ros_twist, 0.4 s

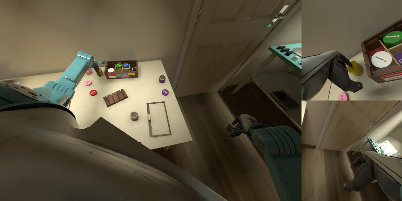R 444 -201 142, 1 0 -100, 99 -10 1, 33, tips 16 14 124, 15 79 125, 6 44 74. L 441 697 59, 3 3 -100, -53 -85 -4, 39, tips 15 -11 124, 14 -86 125, 6 -44 74. Base. Head 31 57. Camera 119 34 621, 46 28 -84, 52 -85 0

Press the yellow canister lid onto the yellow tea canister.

right_twist: {linear: {x: 0.000, y: 0.000, z: 0.000}, angular: {x: 0.00, y: 0.00, z: 0.00}}
right_gripper: {position: 0.033}
right_thumb: {thumb_x: 0.000, thumb_y: 0.000, thumb_z: 0.000}
right_index: {index_x: 0.000, index_y: 0.000, index_z: 0.000}
right_middle: {middle_x: 0.000, middle_y: 0.000, middle_z: 0.000}
left_twist: {linear: {x: 0.034, y: 0.054, z: 0.079}, angular: {x: 0.00, y: 0.00, z: 0.00}}
left_gripper: {position: 0.036}
left_thumb: {thumb_x: 0.000, thumb_y: 0.000, thumb_z: 0.000}
left_index: {index_x: 0.002, index_y: 0.003, index_z: 0.001}
left_middle: {middle_x: 0.000, middle_y: 0.000, middle_z: 0.000}
cmd_vel: {linear: {x: 0.000, y: 0.000}, angular: {z: 0.000}}
head: {pan: 0.00, tilt: 0.00}
